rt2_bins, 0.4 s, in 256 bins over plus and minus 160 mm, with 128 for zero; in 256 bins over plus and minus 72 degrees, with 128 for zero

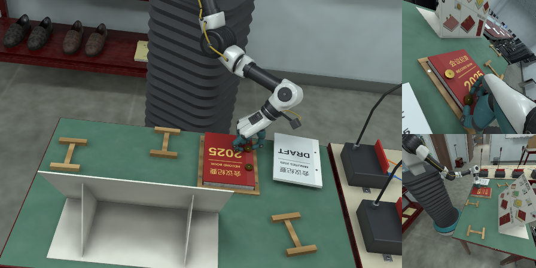R 423 -414 24, 0 0 -100, -63 -78 0, 16, tips 17 24 106, 17 68 108, 6 44 67, -10 41 59, -22 41 52. Base. Camera 765 -1425 991, -34 67 -66, 84 53 11

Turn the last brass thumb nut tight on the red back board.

0 127 126 128 128 127 209 212 128 128 128 128 128 128 128 129 131 128 128 129 128 128 131 128 128 128
